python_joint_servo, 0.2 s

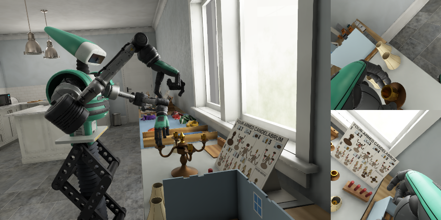R joints 47 70 -10 115 77 -95 20, 436 -335 463, -1 0 -100, 98 18 -1, 40, tips 15 9 117, 15 85 118, 6 43 74, -10 40 66, -22 39 59. L joints 65 30 -78 102 86 -61 -33, 376 -52 199, 0 1 -100, 12 99 1, 35, tips 15 -22 124, 24 -72 125, 6 -72 125, -10 -40 66, -21 -39 60. Torso joints 359. Base. Camera 396 -1133 538, 2 99 -16, 100 -3 -8
right.servo_j([0.828, 1.216, -0.179, 2.007, 1.350, -1.664, 0.345])
right.gripper.move(0.040)
right.move_thumb(0.015, 0.009, 0.117)
right.move_index(0.015, 0.085, 0.118)
right.move_middle(0.006, 0.043, 0.074)
right.move_ring(-0.010, 0.040, 0.066)
right.move_little(-0.022, 0.039, 0.059)
left.servo_j([1.139, 0.530, -1.358, 1.783, 1.510, -1.069, -0.569])
left.gripper.move(0.035)
left.move_thumb(0.015, -0.022, 0.124)
left.move_index(0.024, -0.072, 0.125)
left.move_middle(0.006, -0.072, 0.125)
left.move_ring(-0.010, -0.040, 0.066)
left.move_little(-0.021, -0.039, 0.060)
torso.move(0.359)
base.move(0.000, 0.000, 0.000)

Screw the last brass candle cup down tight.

right.gripper.move(0.041)
right.move_index(0.015, 0.084, 0.118)
right.move_middle(0.006, 0.044, 0.073)
right.move_little(-0.021, 0.039, 0.059)
left.servo_j([1.111, 0.599, -1.384, 1.969, 1.116, -0.989, 0.091])
